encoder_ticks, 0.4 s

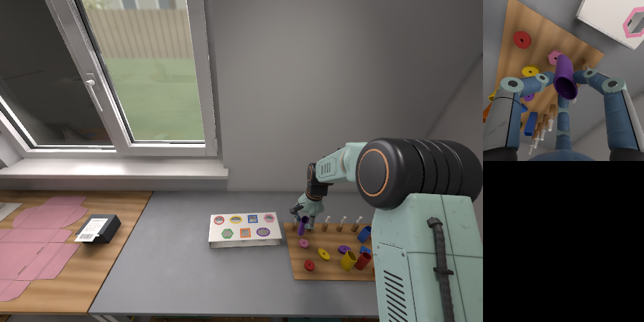R joints 3 37 94 1 44 -3, 533 -31 158, 0 0 -100, 100 -1 0, 29, tips 0 -21 146, 20 12 146, -20 11 146. Torso joints 310. Base. Camera 57 213 799, 81 3 -58, 4 -100 0
2086,2468,3117,2054,2550,2012,29,0,-21,146,20,12,146,-20,11,146,310,0,0,2048

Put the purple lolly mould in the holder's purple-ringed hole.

2029,2449,3117,2051,2569,2268,15,0,-15,143,10,6,142,-11,7,142,310,0,0,2048
